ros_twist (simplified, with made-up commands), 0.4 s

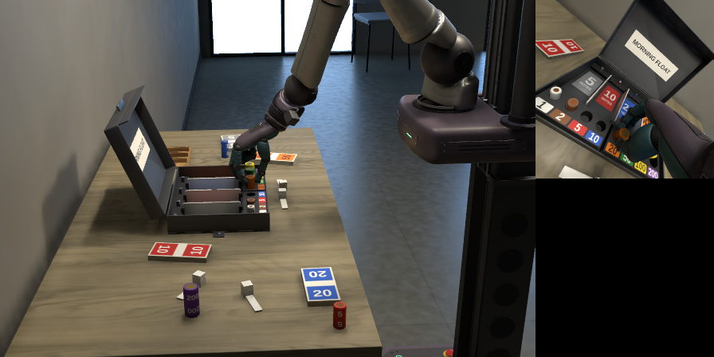R 497 -19 58, 2 1 -100, 100 -1 2, 14, tips 14 32 124, 24 61 125, 7 62 125, -10 43 56, -22 42 51. Base. Camera 529 1523 671, -4 -93 -37, -100 5 -1

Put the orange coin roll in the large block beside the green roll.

twist: {linear: {x: 0.000, y: 0.000, z: 0.003}, angular: {x: 0.00, y: 0.00, z: 0.00}}
gripper: {position: 0.019}
thumb: {thumb_x: -0.002, thumb_y: -0.041, thumb_z: 0.010}
index: {index_x: 0.002, index_y: 0.023, index_z: 0.005}
middle: {middle_x: 0.004, middle_y: 0.024, middle_z: 0.007}
ring: {ring_x: 0.000, ring_y: 0.000, ring_z: 0.000}
little: {little_x: 0.000, little_y: 0.000, little_z: 0.000}
cmd_vel: {linear: {x: 0.000, y: 0.000}, angular: {z: 0.000}}
